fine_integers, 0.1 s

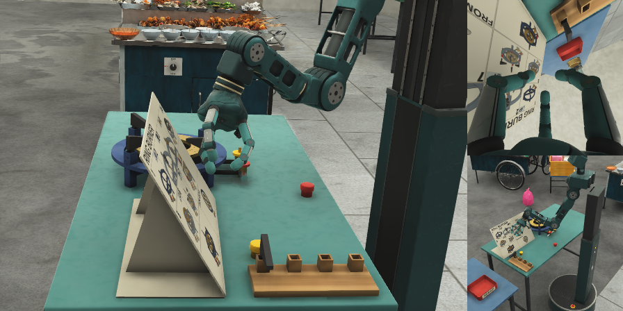R 516 266 197, 24 73 -65, -38 68 63, 40, tips 0 -28 152, 25 14 153, -25 14 153. Base. Camera 848 1333 614, -30 -89 -34, -95 30 5
51639,26572,19688,-3674,25272,10609,4038,0,-2826,15228,2479,1431,15290,-2476,1429,15266,0,0,0

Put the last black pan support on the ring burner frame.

49937,29943,17447,-7751,25367,8813,4047,0,-2831,15226,2475,1456,15284,-2473,1455,15261,-18,0,-4
